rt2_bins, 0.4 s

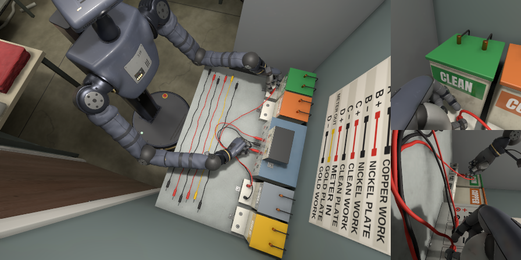R 694 -43 58, 78 27 -56, -18 96 21, 5, tips 16 32 124, 15 62 125, 7 43 67, -10 41 59, -22 40 54. L 673 303 85, 48 -32 -82, -56 -83 -1, 6, tips 16 -32 124, 16 -62 125, 7 -44 71, -10 -41 62, -22 -40 56. Base. Camera 573 -275 975, -17 20 -97, 88 48 -5

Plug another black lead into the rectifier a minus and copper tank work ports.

0 127 128 129 128 128 128 231 127 125 129 127 131 129 128 128 130 128 128 130 128 128 130 127 128 129 128 128 128 231 127 131 128 127 125 128 128 128 129 128 128 131 129 129 130 128 128 128
